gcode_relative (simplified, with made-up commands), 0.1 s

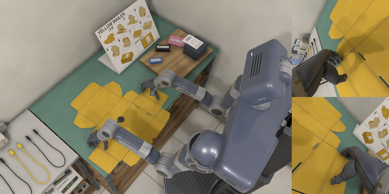R 534 -79 801, -10 -1 -100, 99 6 -10, 90, tips 15 -6 125, 21 99 126, 4 100 125, -12 100 122, -28 100 105. L 534 334 804, -24 23 -94, -97 -6 23, 46, tips 15 -17 124, 21 -78 125, 4 -77 125, -12 -78 122, -28 -80 110. Base. Camera 55 555 2039, 33 -41 -85, -78 -63 0

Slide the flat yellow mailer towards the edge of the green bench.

T1 G91 G1 X-13.1 Y-5.2 Z-0.2 A0.0 B0.1 C-1.0 S88.7
T2 G91 G1 X-5.5 Y-4.1 Z0.0 A-0.2 B0.0 C-0.9 S45.8
